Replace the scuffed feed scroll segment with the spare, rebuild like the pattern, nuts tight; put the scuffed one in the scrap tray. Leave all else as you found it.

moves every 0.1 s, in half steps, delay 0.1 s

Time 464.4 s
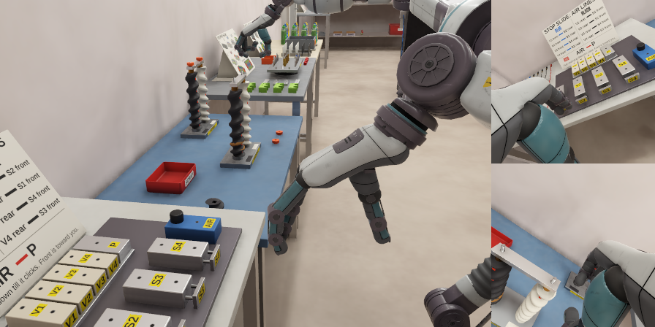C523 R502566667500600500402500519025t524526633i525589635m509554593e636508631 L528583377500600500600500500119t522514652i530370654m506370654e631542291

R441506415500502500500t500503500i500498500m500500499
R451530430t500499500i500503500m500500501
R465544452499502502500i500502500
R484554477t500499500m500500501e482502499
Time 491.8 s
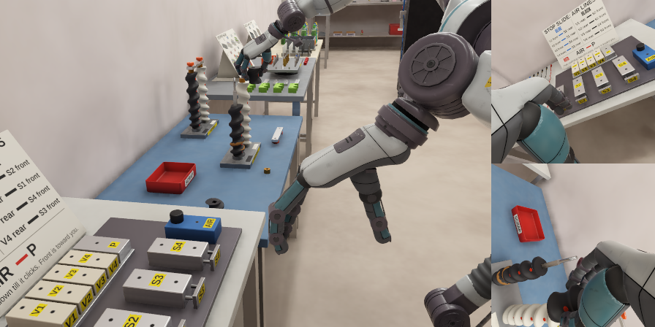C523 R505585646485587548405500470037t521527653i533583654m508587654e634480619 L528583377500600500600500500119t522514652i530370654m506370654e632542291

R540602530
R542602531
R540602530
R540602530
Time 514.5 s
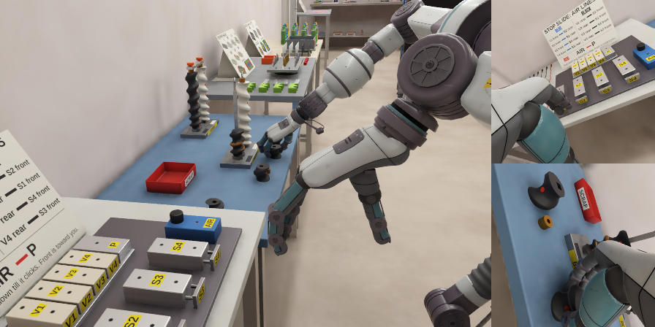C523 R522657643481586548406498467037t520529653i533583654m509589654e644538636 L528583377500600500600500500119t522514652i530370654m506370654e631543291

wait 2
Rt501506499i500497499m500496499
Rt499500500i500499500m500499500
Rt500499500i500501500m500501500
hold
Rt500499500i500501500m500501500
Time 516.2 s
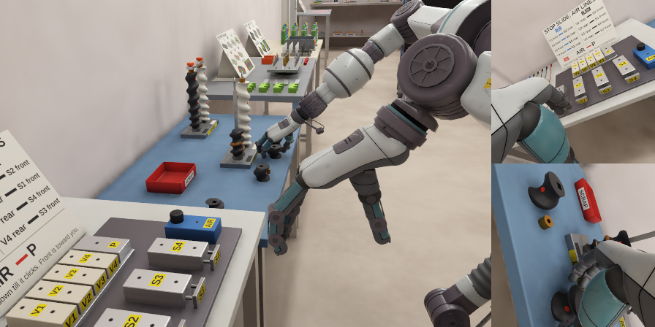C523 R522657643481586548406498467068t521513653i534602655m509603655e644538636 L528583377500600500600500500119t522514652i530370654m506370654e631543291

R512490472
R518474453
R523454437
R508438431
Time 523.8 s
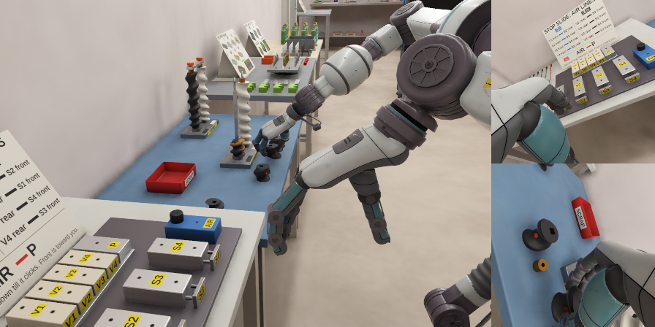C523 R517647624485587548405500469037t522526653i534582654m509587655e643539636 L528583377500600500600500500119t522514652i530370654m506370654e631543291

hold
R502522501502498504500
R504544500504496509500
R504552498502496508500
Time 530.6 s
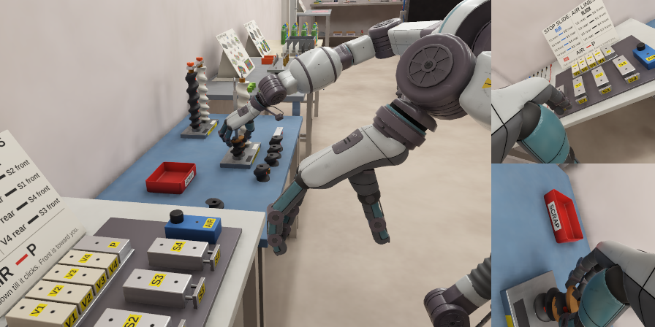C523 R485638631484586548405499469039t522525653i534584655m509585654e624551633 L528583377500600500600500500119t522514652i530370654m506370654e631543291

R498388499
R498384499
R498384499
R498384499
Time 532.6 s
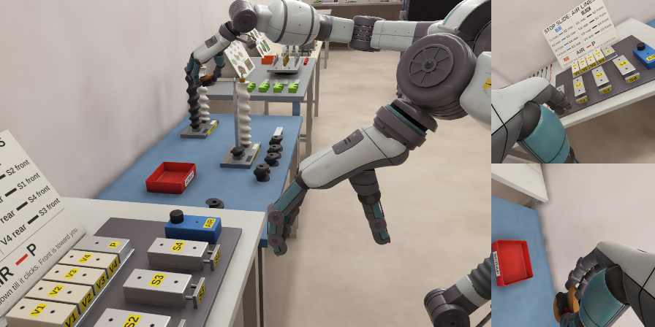C523 R459580612481587546408501461037t521525653i534583654m509584654e599549626 L528583377500600500600500500119t522514652i530370654m506370654e631543291

R448588463501492503500
R448588463499490502500e456528477
R448588463500490500500e455528474
R448586463502492501500e454532471
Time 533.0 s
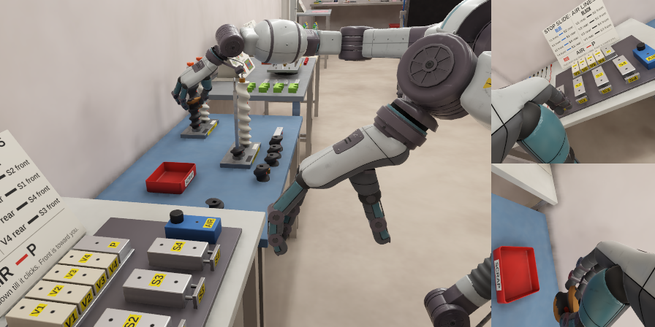C523 R449596605479587545410501456037t521525653i534583654m509584654e592554623 L528583377500600500600500500119t522514652i530370654m506370654e631543291

R448588463501492503500e454536468
R448586463499492502500
R448586463499492502500
R449588464502492501500
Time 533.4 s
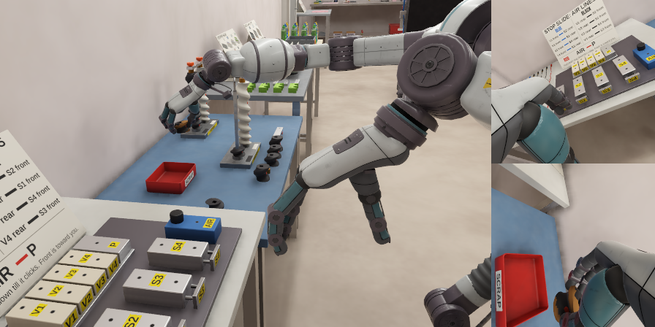C523 R437614597476587543413501451037t521525653i534583654m509584654e581561615 L528583377500600500600500500119t522514652i530370654m506370654e631543291

R456592468502492501500
R464588474499494502500
R480576486e480528475
R491554495501498503500e492516486
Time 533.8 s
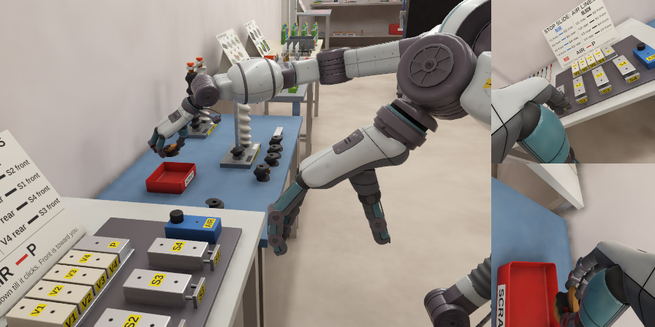C523 R427635589474587542416501446037t521525653i534583654m509584654e571571605 L528583377500600500600500500119t522514652i530370654m506370654e631543291

R500530500
hold
hold
hold
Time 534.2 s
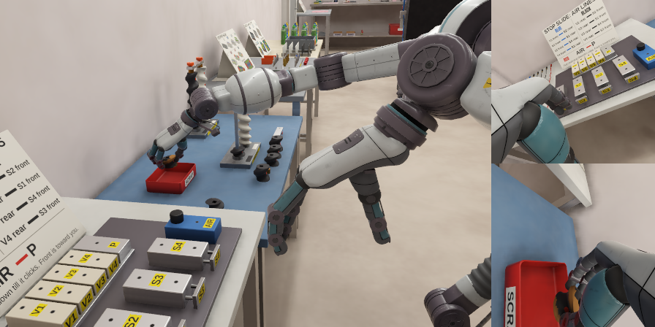C523 R426641589473587542416500446037t521525653i534583654m509584654e570572604 L528583377500600500600500500119t522514652i530370654m506370654e631542291

R504520500503500506500
R507544500508500514500
R511564497512500516500
R509564496511500518500
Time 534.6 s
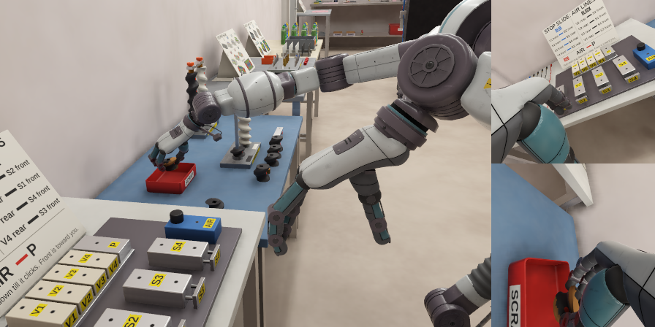C523 R427646589468583545416497446037t521525653i534583654m509584654e573577605 L528583377500600500600500500119t522514652i530370654m506370654e632542291

R506556497506500513500
R503540499503500506500
R500520500
hold
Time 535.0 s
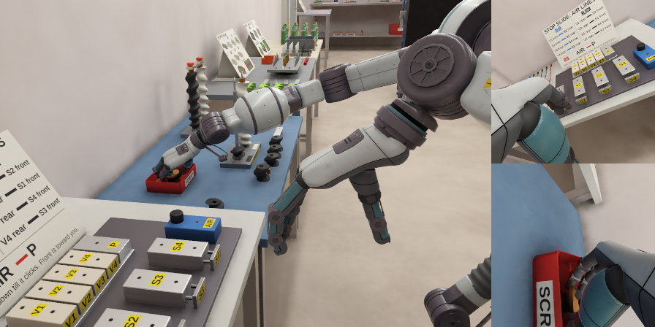C523 R428656589462579549416493446037t521525653i534583654m509584654e575583604 L528583377500600500600500500119t522514652i530370654m506370654e632542291

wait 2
Rt500509499i499495499m500495498
Rt500503500i500498500m500498500
Rt500499500i500501500m500501500
hold
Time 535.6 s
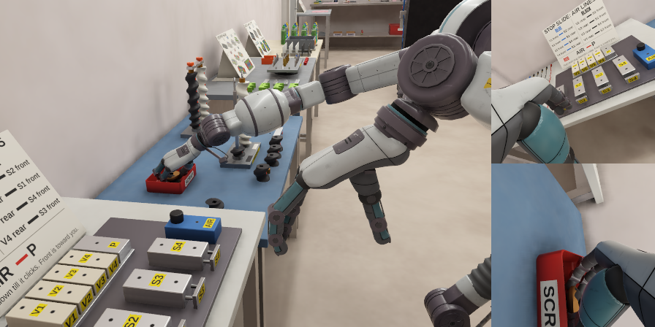C523 R428657589462579549416493446039t521524653i534583654m509585655e575583603 L528583377500600500600500500119t522514652i530370654m506370654e631542291

Rt500499500i500501500m500501500
Ri500502500m500501500
Rt500497500i500504500m500503500
Rt500493500i500511500m500510500
Rt501489500i499518500m500516500
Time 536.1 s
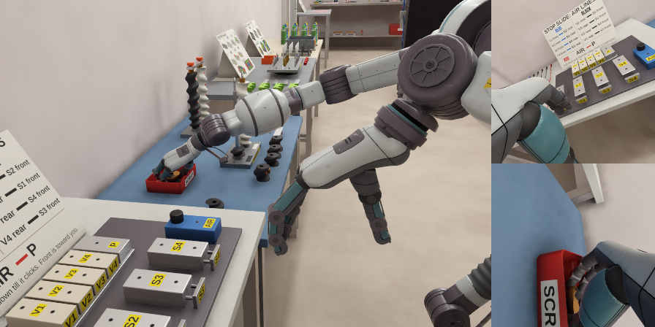C523 R428657589462579549416493446044t521522653i534586654m509587654e575583603 L528583377500600500600500500119t522514652i530370654m506370654e631542291

Rt501486500i499521500m500515500
Rt501486500m500509500
Rt501490500i500503500m500503500
R501496498i500497500
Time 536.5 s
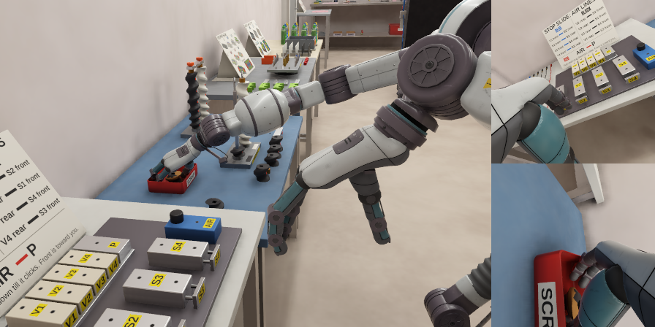C523 R428657589462579549416494446078t521507653i533607654m509603655e575583603 L528583377500600500600500500119t522514652i530370654m506370654e631542291

R509482489t501501500i500498500
R518464478t500505500i500499500m500499500
R527444465t500512500i500497500m500496499e518478524
R533432455t500516500i500494500m500494499e521472528
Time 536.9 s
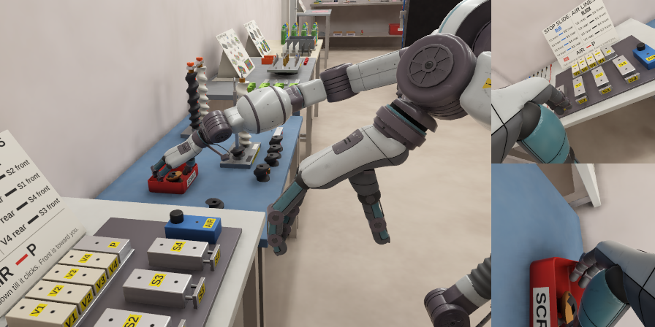C523 R431650585462579549416493446072t522510653i533604654m509602654e578581607 L528583377500600500600500500119t522514652i530370654m506370654e631542291

R543434446496498495500t500501500i500499500m500502500
R552450438490494490500t500497500
R558474432482490480500
R562498429476488474500
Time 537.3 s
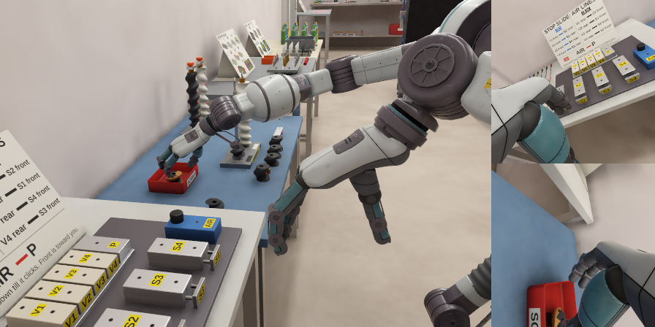C523 R440640574464582544418494443068t522514653i533602654m509603654e582577611 L528583377500600500600500500119t522514652i530370654m506370654e631543291

R563510428473486471500
R563514428471484470500
R563512428471484470500
R563512428471484470500
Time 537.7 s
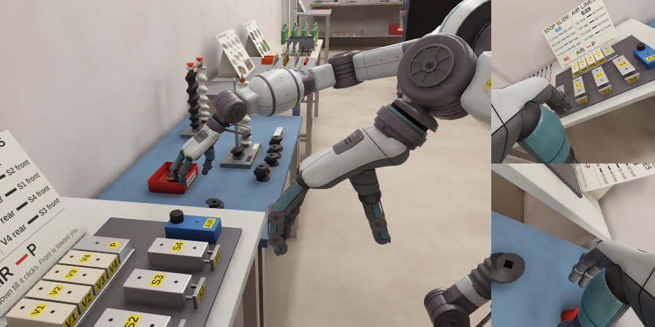C523 R456642556480595522424499435069t522513653i533602654m509603654e584573614 L528583377500600500600500500119t522514652i530370654m506370654e631543291

R560512428472484472500e497500498
R555514433474486473500e496504495
R544512447478488478500e494508494
R531510462484492484500
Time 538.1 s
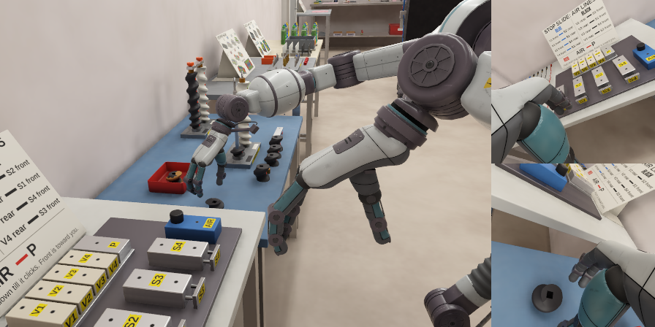C523 R468645542496600504432500427070t522513653i533602654m509603654e584574613 L528583377500600500600500500119t522514652i530370654m506370654e631543291

R517506480490496490500
hold
hold
hold
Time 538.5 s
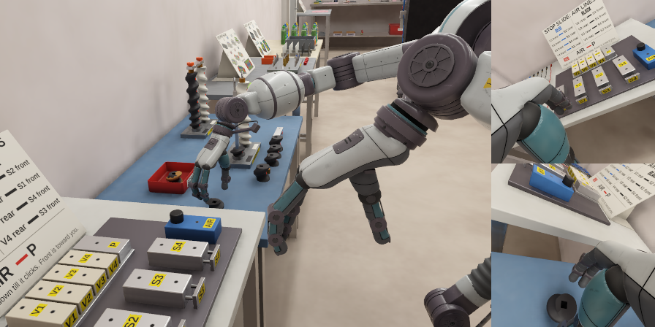C523 R470646539500600500433500426070t522513653i533602654m509603654e583575613 L528583377500600500600500500119t522514652i530370654m506370654e631543291

R502514501
R504530500
R503540499
R500538500
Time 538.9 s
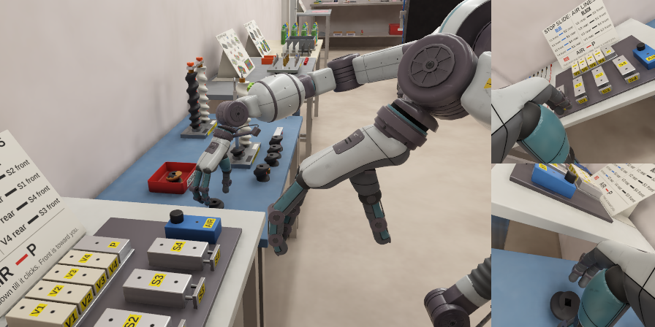C523 R471650539500600500433500426070t522513653i533602654m509603654e584576613 L528583377500600500600500500119t522514652i530370654m506370654e631543291

R500534500
R501528498
R500514500
hold
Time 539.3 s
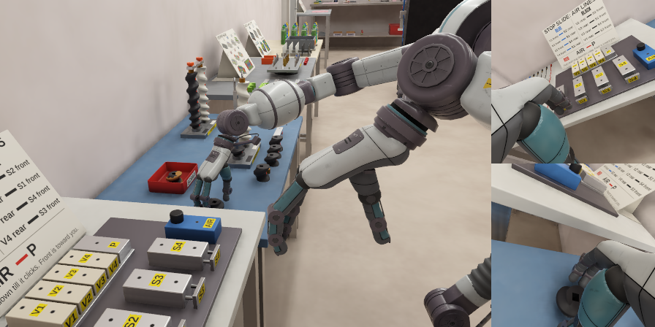C523 R471656539500600500433500426070t522513653i533602654m509603654e583579611 L528583377500600500600500500119t522514652i530370654m506370654e631543291

hold
hold
R500500500500502500500t500503500i500498500m500498500
Rt500506500i500495500m500495500
hold
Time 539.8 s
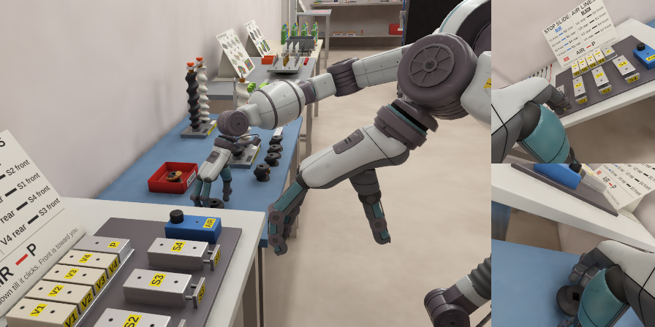C523 R471656539500600500432500426065t522515653i533601654m509602654e584579611 L528583377500600500600500500119t522514652i530370654m506370654e631543291

Rt500505500i500495500m500495500
Rt500504500i500495500m500495500
Rm500495500
Rt499503500i500496500m500495500
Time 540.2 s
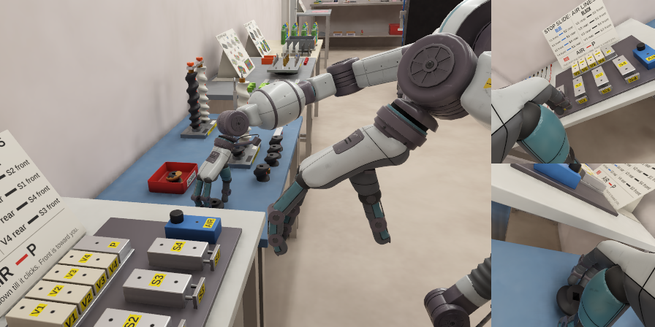C523 R471656539500600500432500426054t522520653i533594654m509595654e584579611 L528583377500600500600500500119t522514652i530370654m506370654e631543291

Rt499504500i500496500m500495500
Ri500496500m500495500
Rt500504500i500496500m500495500
Rt500504500i500496500m500495500
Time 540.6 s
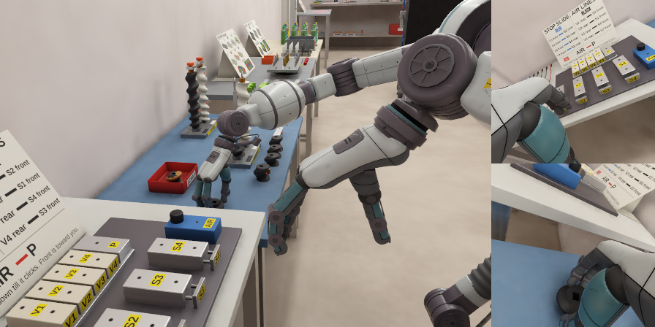C523 R471656539500600500432500426046t521524653i533590654m509590654e584579611 L528583377500600500600500500119t522514652i530370654m506370654e631543291

Rt501500500i500496500m501500500
Rt500499500i501500500m500501500
Rt500506499i500499500m500497499
Rt501512498i500497499m499494498
Rt501516497i499494499m500493498
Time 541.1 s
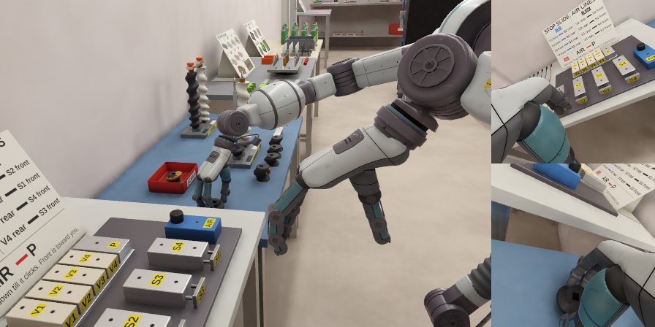C523 R471656539500600500432500426042t521525653i534588654m509588654e584579611 L528583377500600500600500500119t522514652i530370654m506370654e631543291

Rm500493498
Rm500492498
R500498500
R500494500500504500500
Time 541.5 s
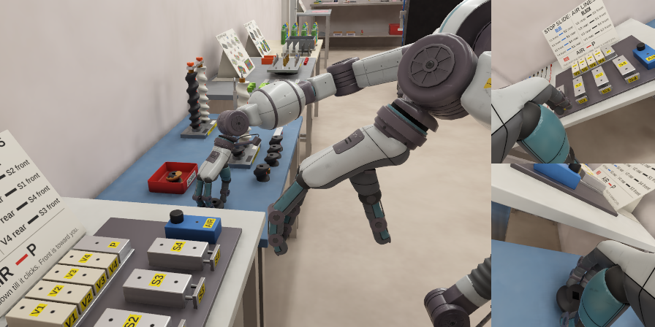C523 R471656539500600500432500426040t522527653i534587654m509588654e584579611 L528583377500600500600500500119t522514652i530370654m506370654e631543291

R500492500500522500500i499495499
R501494498502540501500
R503498495502554501500
R503498495500560500500
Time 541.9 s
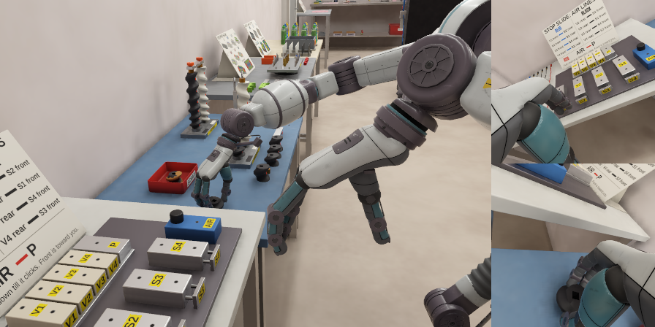C523 R471655539500600500419500441040t522527653i533587654m509588654e585578613 L528583377500600500600500500119t522514652i530370654m506370654e631543291

R502498497500564500500
R499498497502568501500
R500498496502572501500
R499496495502578501500
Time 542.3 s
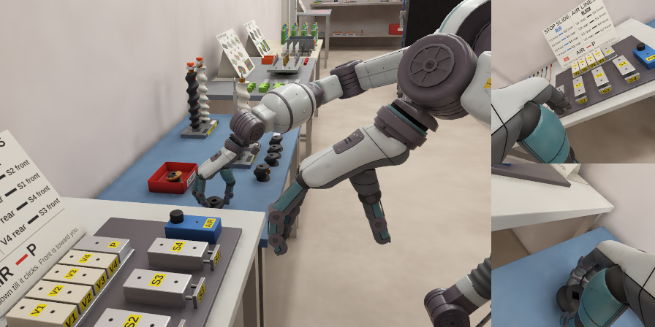C523 R471655538501600499400501492040t522527653i533587654m509588654e587583611 L528583377500600500600500500119t522514652i530370654m506370654e631543291

R499496495503584502500
R496496495504588500500e458546448
R497496494504588500500
R496496495504588500500
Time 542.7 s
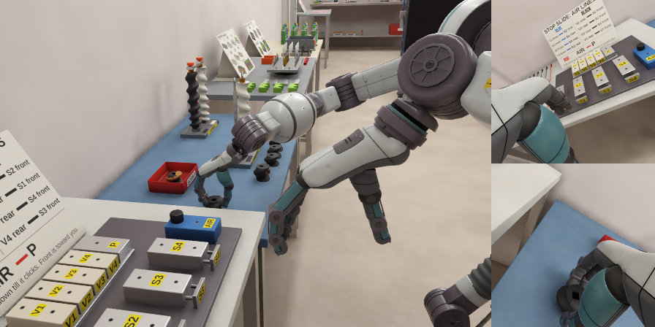C523 R471654538500600499411501545040t522527653i533587654m509588654e582591605 L528583377500600500600500500119t522514652i530370654m506370654e631543291

R498498496503590499500e441542422
R498498496504590498500
R496496495504588498500
R498498496504574498500e451528421
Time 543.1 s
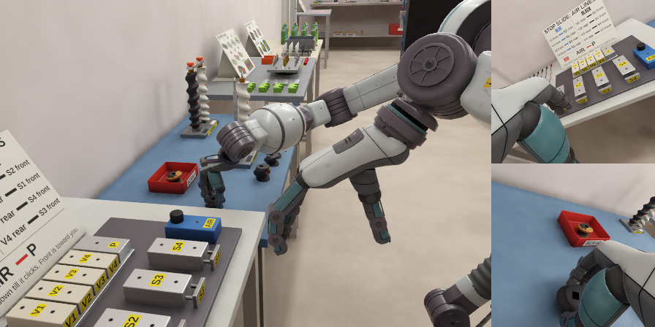C523 R470654537499600498456501590040t522527653i533587654m509588654e572600590 L528583377500600500600500500119t522514652i530370654m506370654e631543291

R498498496504558498500e453494450
R498498499504544498500e449454480
R499498502504526498500
Re485478498
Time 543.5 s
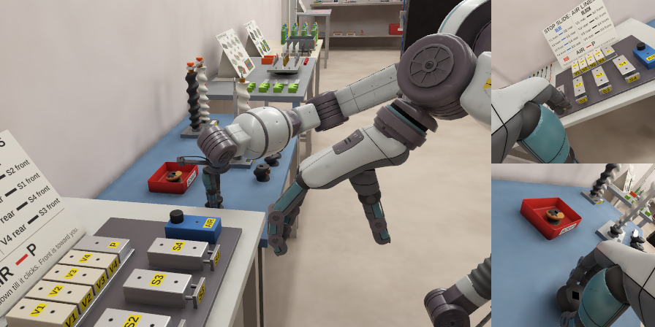C523 R469653537499600500495500600040t522527653i533587654m509588654e562599580 L528583377500600500600500500119t522514652i530370654m506370654e631543291

Rt499513498
hold
R501502498
R502512497502500504500
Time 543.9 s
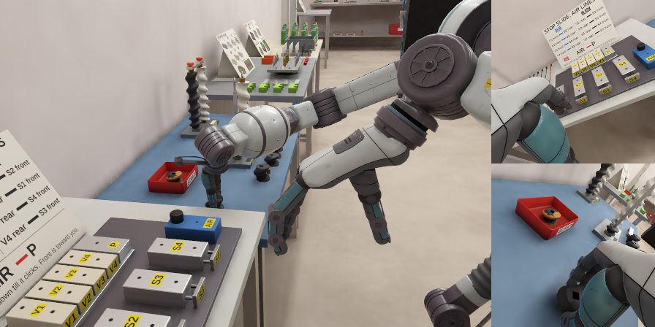C523 R470654537500600500496500600040t521527653i533587654m509588655e561597579 L528583377500600500600500500119t522514652i530370654m506370654e631542291

R502518497505500507500
R502514497
hold
hold
